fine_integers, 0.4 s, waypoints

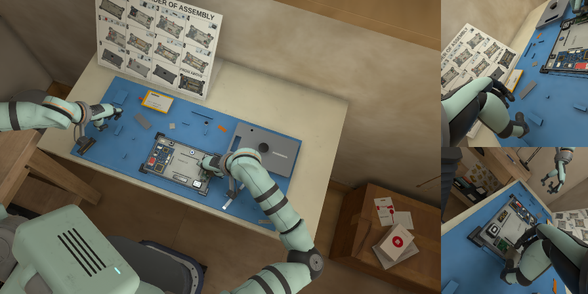R 471 -102 29, 0 -1 -100, 11 99 -1, 12, tips 14 21 90, 14 56 91, 6 36 55. L 484 235 94, 0 0 -100, -91 42 0, 14, tips 14 -21 91, 14 -58 91, 5 -37 62. Base. Camera 197 -206 996, 35 10 -93, 36 -93 3
47131,-10194,2869,-1745,-31364,112,1245,1408,2132,9041,1433,5646,9115,561,3628,5469,48439,23477,9446,16891,-26482,68,1418,1430,-2061,9060,1418,-5816,9132,544,-3663,6222,0,0,0

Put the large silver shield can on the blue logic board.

43713,1455,2971,-444,-31456,-58,0,1404,2437,8931,1435,5315,8991,559,3630,5459,48442,23526,9429,16888,-26483,75,1457,1428,-2027,9061,1416,-5810,9136,545,-3663,6184,21,0,0
